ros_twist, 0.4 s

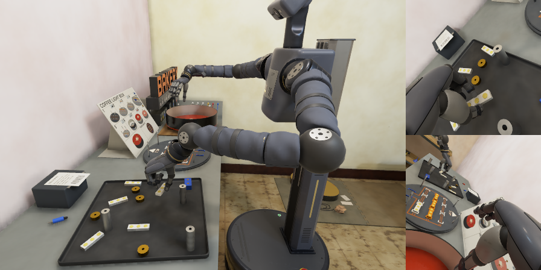R 524 -346 208, 15 41 -90, 30 85 44, 96, tips 15 -12 123, 21 106 124, 4 106 125, -13 107 122, -28 104 102. L 528 336 74, 2 -1 -100, -96 29 -2, 5, tips 15 -32 124, 16 -60 125, 7 -44 71, -10 -40 63, -21 -39 56. Base. Camera 398 966 504, 0 -93 -37, -100 0 0

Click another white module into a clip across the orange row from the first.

right_twist: {linear: {x: 0.000, y: 0.000, z: 0.000}, angular: {x: 0.00, y: 0.00, z: 0.00}}
right_gripper: {position: 0.096}
right_thumb: {thumb_x: 0.000, thumb_y: 0.000, thumb_z: 0.000}
right_index: {index_x: 0.000, index_y: 0.000, index_z: 0.000}
right_middle: {middle_x: 0.000, middle_y: 0.000, middle_z: 0.000}
right_ring: {ring_x: 0.000, ring_y: 0.000, ring_z: 0.000}
right_little: {little_x: 0.000, little_y: 0.000, little_z: 0.000}
left_twist: {linear: {x: 0.024, y: -0.147, z: 0.157}, angular: {x: 0.00, y: 0.01, z: 0.29}}
left_gripper: {position: 0.000}
left_thumb: {thumb_x: -0.002, thumb_y: -0.003, thumb_z: -0.001}
left_index: {index_x: 0.000, index_y: 0.000, index_z: 0.000}
left_middle: {middle_x: 0.000, middle_y: -0.001, middle_z: -0.010}
left_ring: {ring_x: 0.000, ring_y: 0.000, ring_z: -0.010}
left_little: {little_x: 0.001, little_y: -0.003, little_z: -0.006}
cmd_vel: {linear: {x: 0.000, y: 0.000}, angular: {z: 0.000}}
